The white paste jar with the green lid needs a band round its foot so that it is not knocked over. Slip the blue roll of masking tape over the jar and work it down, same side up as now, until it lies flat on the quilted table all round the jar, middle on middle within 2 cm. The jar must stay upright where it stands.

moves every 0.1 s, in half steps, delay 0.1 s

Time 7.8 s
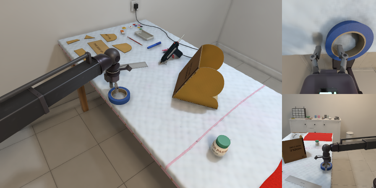C543 R473663433500600500560500420042e459614412

hold
hold
R500500500499500499460
R500500500499500499460
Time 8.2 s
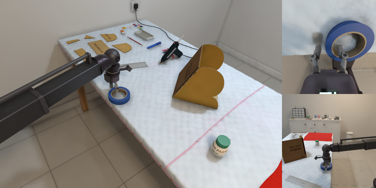C543 R473663433500600500560500420042e459614412

R500500500500500500460
hold
hold
hold
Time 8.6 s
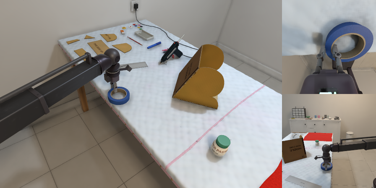C543 R473663433500600500560500420016e459614412

hold
hold
R500498500
R500486500e500488500
R500470500e500470500
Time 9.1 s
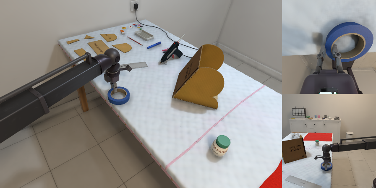C543 R473663433500600500560500420015e459614412

R500454500e500460500
R500444500e500456500
R500440500e500456500
R500440500e500456500
